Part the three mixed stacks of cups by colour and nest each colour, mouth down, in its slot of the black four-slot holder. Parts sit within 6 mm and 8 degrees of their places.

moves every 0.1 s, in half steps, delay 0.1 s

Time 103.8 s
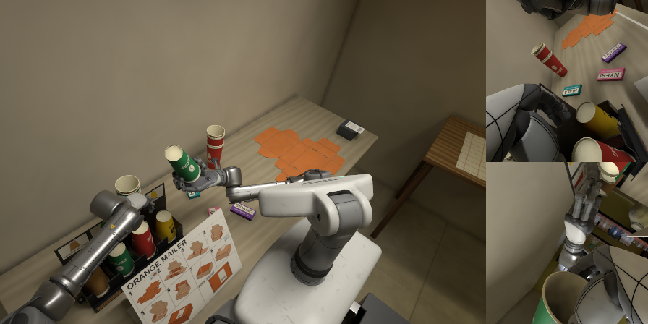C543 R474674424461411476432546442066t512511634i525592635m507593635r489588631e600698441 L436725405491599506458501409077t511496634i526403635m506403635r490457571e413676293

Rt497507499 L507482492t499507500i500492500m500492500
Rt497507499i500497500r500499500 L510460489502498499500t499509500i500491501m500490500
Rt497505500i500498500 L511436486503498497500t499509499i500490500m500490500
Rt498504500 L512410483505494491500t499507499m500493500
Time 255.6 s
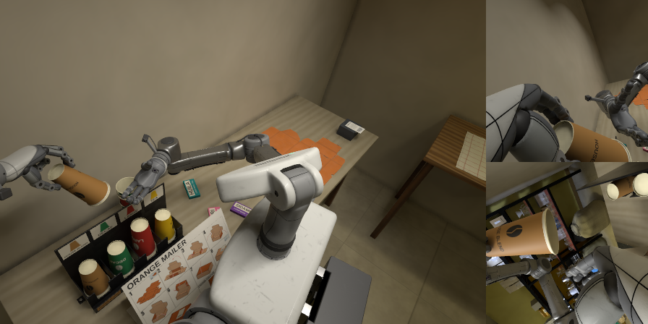C543 R444664397504436424458568440103t509490633i525611635m507612636r488613632e540682468 L400652382531590532483538409048t513481634i526417635m507416635r489454562e401654268

R516494491 L548592423480514547500t499494499
L544594427481514544500t499494499
L534596440484512538500t499494499
L523596459489510529500t499493499i500504499m500505499
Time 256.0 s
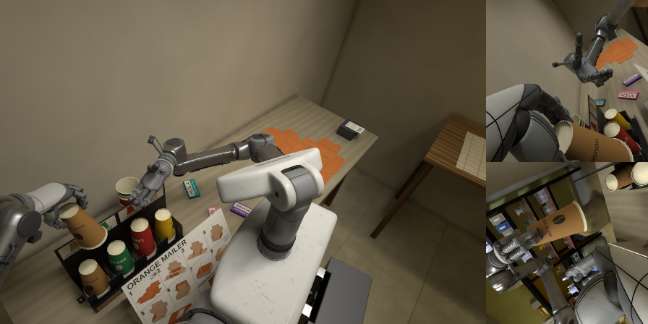C543 R448662395505436424458568440103t509490633i525611635m507612636r488613632e543682468 L408675364497599517463514408048t513481634i526417635m507416636r489454562e405658249

L505600482493506519500t499493499
L490602502495504509500t499493499i500503500
L482596513t499493499
L481582515t499493499
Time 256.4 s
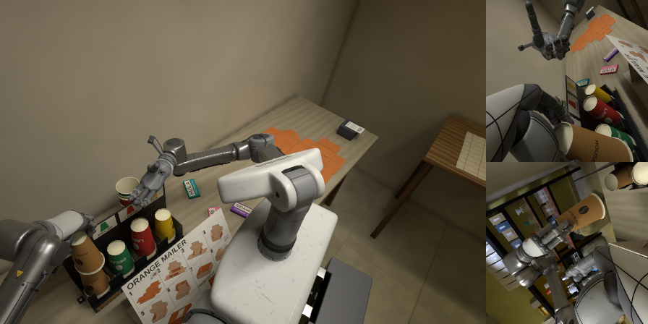C543 R448662395505436424458568440103t509490633i525611635m507612636r488613632e543682468 L408696361486598513458506409047t514480634i526418635m507417635r489454562e408668248

L488556512t499493499
L494534505t499493499
L501514502t499493499
L502504499t499493499
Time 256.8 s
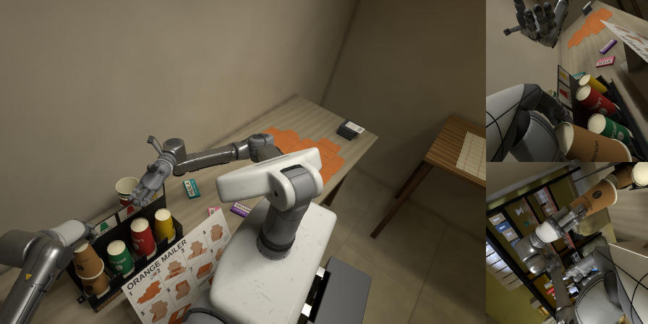C543 R448662395505436424458568440103t509490633i525611635m507612636r488613632e543682468 L405707363486598512458505410046t514480634i526418635m507417635r489454562e409673249

Lt499493499
Lt499493499
Lt498493499
Lt498493499
L499498503t498493499
